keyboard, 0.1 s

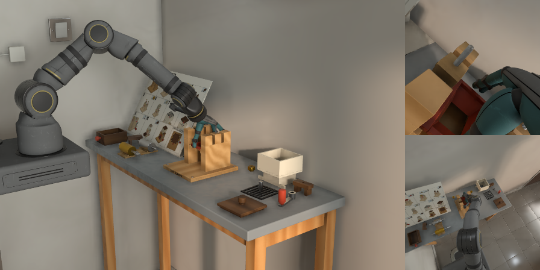R 13 518 1692, -2 100 9, 81 -4 58, 81, tips 12 -14 101, 18 89 104, 3 93 104. Base. Camera 610, 0 28 96, 100 1 0

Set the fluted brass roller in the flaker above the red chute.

> d1 r13 s1 x5 thumb 0 5 1 index 0 -5 0 middle 0 -5 0
